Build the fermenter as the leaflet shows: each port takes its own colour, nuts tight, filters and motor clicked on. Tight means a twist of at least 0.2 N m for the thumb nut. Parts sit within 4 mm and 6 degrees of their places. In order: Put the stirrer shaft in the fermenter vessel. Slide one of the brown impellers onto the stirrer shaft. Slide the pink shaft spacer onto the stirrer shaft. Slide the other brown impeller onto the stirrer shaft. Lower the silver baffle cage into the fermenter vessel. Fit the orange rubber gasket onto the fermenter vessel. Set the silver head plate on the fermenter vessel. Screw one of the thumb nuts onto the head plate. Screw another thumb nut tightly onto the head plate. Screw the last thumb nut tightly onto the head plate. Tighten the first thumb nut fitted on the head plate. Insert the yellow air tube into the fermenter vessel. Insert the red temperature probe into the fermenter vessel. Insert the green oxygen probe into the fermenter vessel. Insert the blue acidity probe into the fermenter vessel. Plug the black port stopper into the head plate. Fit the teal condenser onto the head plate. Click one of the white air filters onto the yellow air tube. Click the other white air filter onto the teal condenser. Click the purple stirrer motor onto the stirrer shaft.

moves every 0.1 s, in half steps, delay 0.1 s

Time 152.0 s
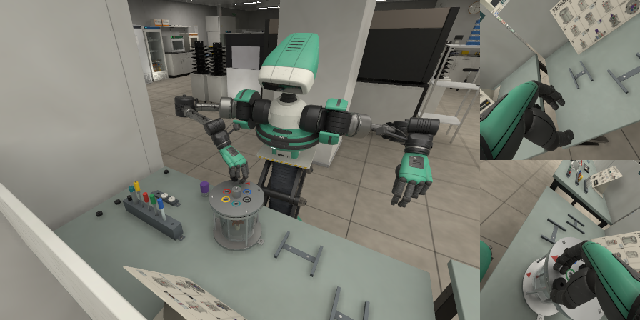C531 R500626430500600500574500433029t512523625i524567626m506567625r490540566l479539560e433578514 L622611381500600500544500590046t515484624i524423625m506423625r490460566l478461560e677594467

R453500488t501502500
R449500457e500494488
R457502440t499499500
R486500452m499494498
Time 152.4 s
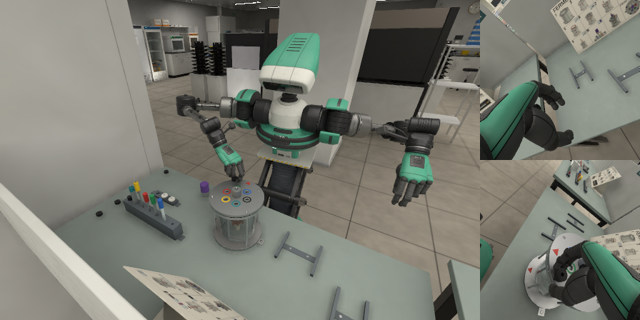C531 R494626430501600500575500434028t516527624i525570626m507572627r490540566l479539560e433578517 L623611382500600500544500590046t515484624i524423625m506423625r490460566l478461560e677594467

R521500479i499496499m500499500
R547498514
R555498544
R535500555i500501500
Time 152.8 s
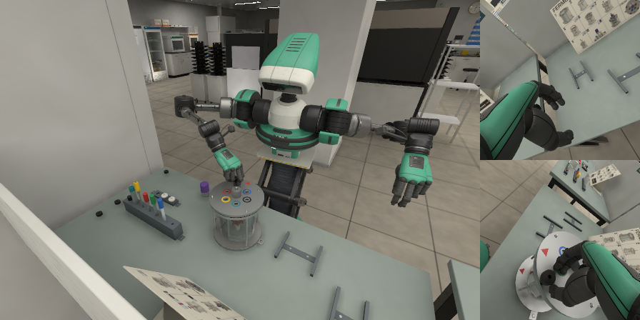C531 R496626425500600500574500433026t512525624i524566625m506567625r490540566l479539560e433577511 L622611381500600500544500590046t515484624i524423625m506423625r490460566l478461560e677594467

R511500552t509508500
R477500521
R453502488t501502500
R451502457
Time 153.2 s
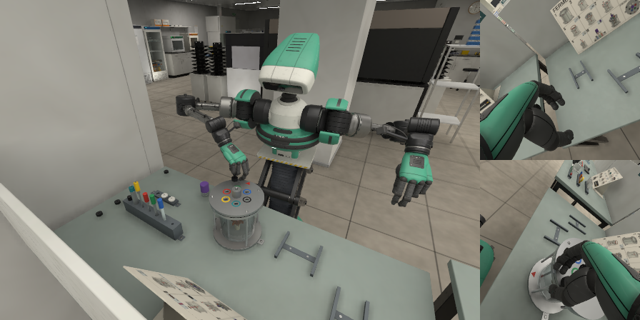C531 R498626434500600500574500433025t516527624i524567625m506567626r490540566l479539560e433578518 L622611382500600500544500590046t515484624i524423625m506423625r490460566l478461560e677594467

R457500440e501494464
R486500452i499497500m499494498e503488460
R521500477i499496499
R547498514i500499500m500500499
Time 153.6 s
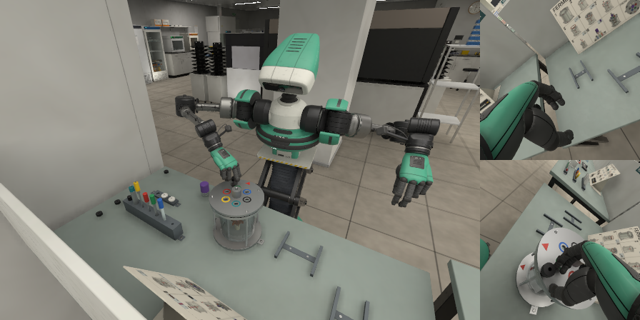C531 R491626424501600501575500433025t515527624i524568625m506567625r490540566l479539560e433578513 L622611381500600500544500590046t515484624i524423625m506423625r490460566l478461560e677595467

R555500546m500501500
R537500555t503501500
R513500552t510507500
R477498521
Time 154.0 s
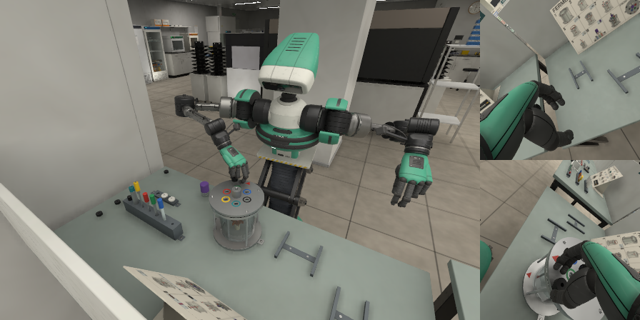C531 R500627431500600500574500433029t512523625i524567625m506567625r490540566l479539560e433577514 L622611381500600500544500590046t515484624i524423625m506423625r490460566l478461560e677594467

R451500488t501501500
R449502457t499500500
R459502440m499495499e501492464
R488500452m500493499
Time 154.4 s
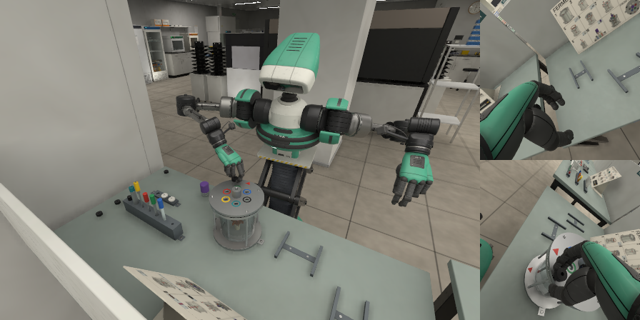C531 R494626430501600500575500434029t516527625i525570626m506572626r490540566l479539560e433579517 L623611382500600500544500590046t515484624i524423625m506423625r490460566l478461560e677594467

R521500479i499496499m500498500
R547498514
R553498543m500501500
R535500555
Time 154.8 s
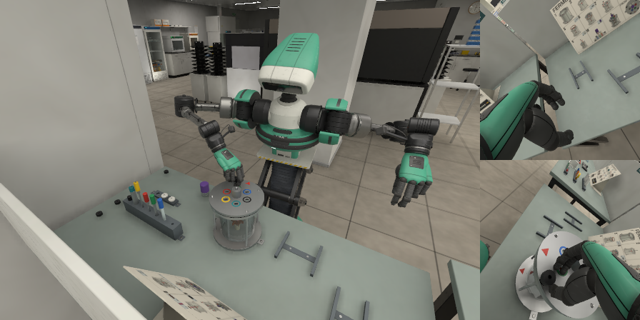C531 R496627425500600500574500433026t512526625i524566625m506566625r490540566l479539560e433577511 L622611381500600500544500590046t515484624i524423625m506423625r490460566l478461560e677594467

R513500552t509507499
R479498521t504505499
R455500488t501501500
R467502472
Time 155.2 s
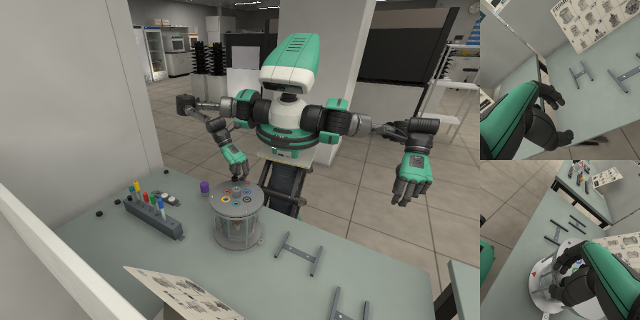C531 R498626434500600500574500433025t516527624i524566625m506567625r490540566l479539560e433578518 L622611382500600500544500590046t515484624i524423625m506423625r490460566l478461560e677594467

R494502471
R506502483t499500500m499493498
Rm500497499
R502498500
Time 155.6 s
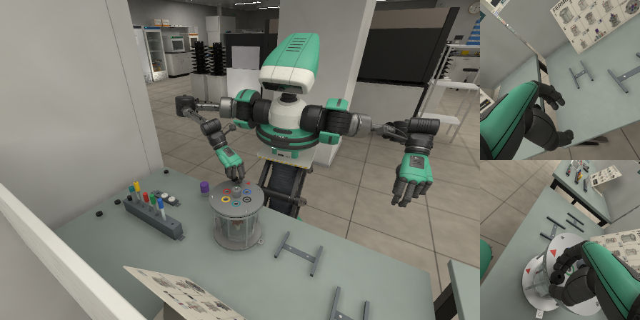C531 R495627429500600500575500433025t515527625i524567625m506567625r490540566l479539560e433578515 L622611381500600500544500590046t515484624i524423625m506423625r490460566l478461560e677594467

Rm500501500
hold
hold
R500480500t500495500i500505500m500505500
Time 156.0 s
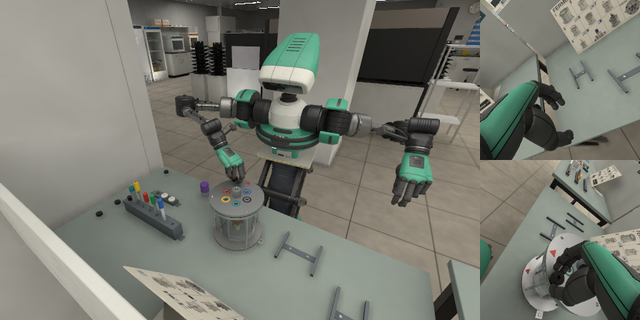C531 R496627429500600500574500433025t515527624i524567625m506567625r490540566l479539560e433578515 L622611381500600500544500590046t515484624i524423625m506423625r490460566l478461560e677594467

R500460502t500492500i500508500m500508500e502482500
R492456503500506500500
R479464505500512500500
R454476510500520500500
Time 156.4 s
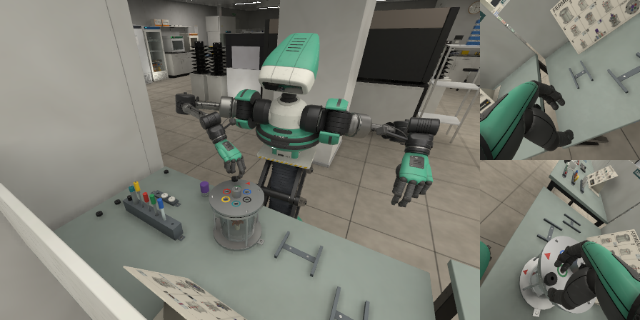C531 R494620429500600500572500431039t515520624i524574625m506574625r490540566l479539560e433576516 L622611381500600500544500590046t515484624i524423625m506423625r490460566l478461560e677594467

R427486517500526500500
R404498524500534500500
R392510526500538500500
R398520525500536500500
